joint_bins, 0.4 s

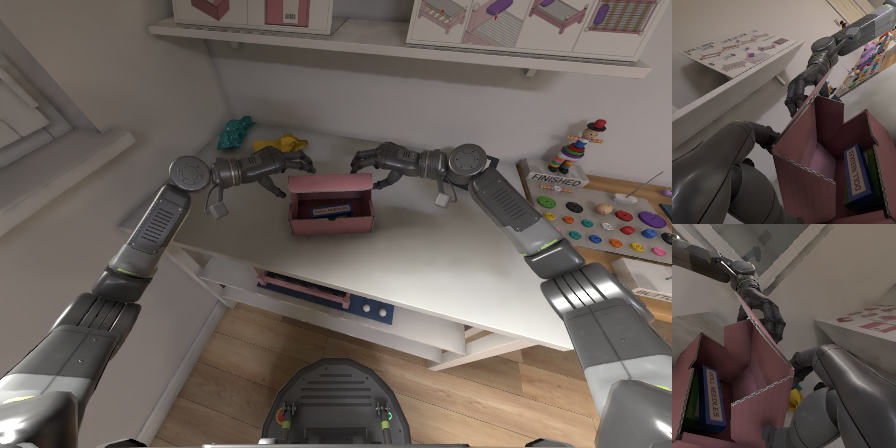R joints 56 38 -44 88 110 -47 -59, 574 -74 128, 28 56 -78, 19 76 62, 51, tips 15 15 125, 24 81 126, 6 80 125, -10 40 66, -21 39 60. L joints 44 35 -27 96 95 -51 -49, 564 101 127, 34 -53 -77, -27 73 -62, 90, tips 15 7 124, 24 -99 126, 6 -98 126, -10 -40 66, -22 -39 60. Torso joints 216. Base. Head 0 46. Camera 131 0 514, 61 0 -79, 0 -100 0

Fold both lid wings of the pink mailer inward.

148 125 124 119 121 122 149 136 128 127 129 128 128 128 128 128 128 128 128 128 128 128 128 156 125 115 111 116 112 143 255 128 129 128 128 127 128 128 127 128 128 128 128 128 128 128 128 128 128 128 128 128
